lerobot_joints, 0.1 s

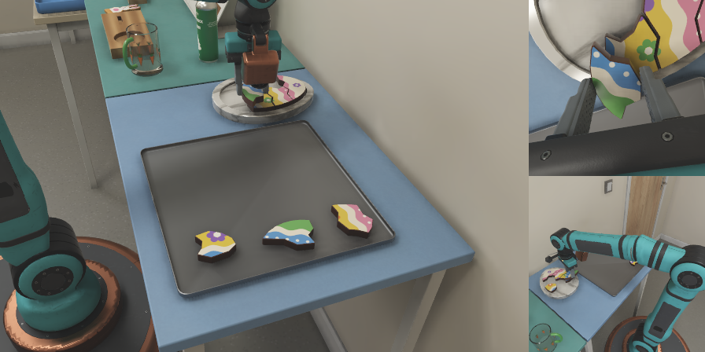R joints -4 -8 112 0 76 110, 563 30 73, 0 -1 -100, 96 -29 0, 47. Camera 158 -808 589, 36 68 -64, 89 -45 3
{"j1.pos": -3.6, "j2.pos": -8.4, "j3.pos": 112.1, "j4.pos": -0.5, "j5.pos": 76.3, "j6.pos": 110.4, "grip.pos": 43}

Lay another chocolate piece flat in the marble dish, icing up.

{"j1.pos": -12.0, "j2.pos": -7.6, "j3.pos": 112.5, "j4.pos": 0.1, "j5.pos": 75.1, "j6.pos": 146.2, "grip.pos": 39}
